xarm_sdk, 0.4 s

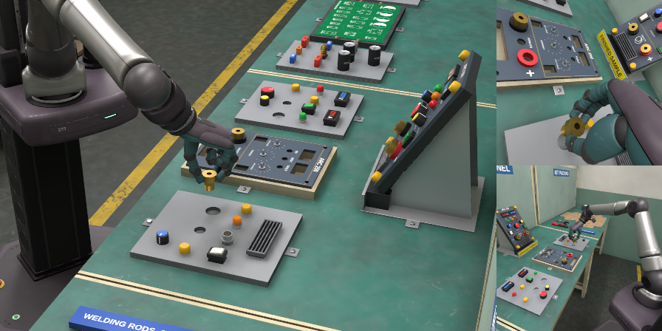R 632 65 81, 0 0 -100, 12 99 0, 20, tips 15 30 124, 24 65 126, 6 64 125, -10 41 57, -21 40 52. Base. Camera 1744 -600 870, -71 48 -51, 56 83 0
arm.set_servo_cartesian([632.3, 64.8, 80.5, -179.8, 0.1, 173.1])
arm.set_gripper_position(175)
arm.move_thumb(15.1, 29.5, 124.2)
arm.move_index(24.3, 64.8, 125.5)
arm.move_middle(5.8, 63.9, 125.2)
arm.move_ring(-9.5, 40.7, 57.0)
arm.move_little(-21.2, 40.4, 51.7)
base.move(0.0, 0.0, 0.0)

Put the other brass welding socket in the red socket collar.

arm.set_servo_cartesian([553.9, 138.8, 81.0, -179.7, -0.1, 200.7])
arm.set_gripper_position(44)
arm.move_thumb(16.9, 45.2, 119.7)
arm.move_index(22.8, 56.2, 123.2)
arm.move_middle(5.9, 56.0, 122.2)
arm.move_ring(-10.3, 42.4, 56.0)
arm.move_little(-21.3, 41.5, 51.1)
